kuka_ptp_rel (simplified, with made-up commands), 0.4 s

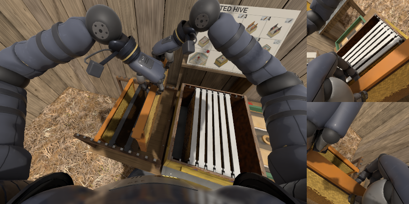R joints 79 31 -57 104 82 -81 -7, 517 -35 511, 14 -4 -99, 29 96 0, 9, tips 14 31 124, 15 64 125, 7 45 62, -10 43 56, -22 42 51. L joints 90 35 -70 118 107 -71 -25, 383 4 512, 13 -4 -99, 28 96 0, 8, tips 16 -32 124, 15 -65 125, 7 -45 62, -10 -43 56, -22 -42 51. Torso joints 674. Base. Head 0 54. Camera 125 0 807, 58 0 -81, 0 -100 0

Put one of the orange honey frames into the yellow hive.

R: PTP_REL {A1 -0.12, A2 0.30, A3 0.15, A4 0.12, A5 0.16, A6 0.06, A7 -0.17}
R: GRIP(0.0)
L: PTP_REL {A1 0.13, A2 -0.37, A3 -0.11, A4 -0.17, A5 -0.12, A6 -0.02, A7 0.22}
L: GRIP(0.0)
SET_base({forward 0.0, left 0.0, turn_left -1.27})
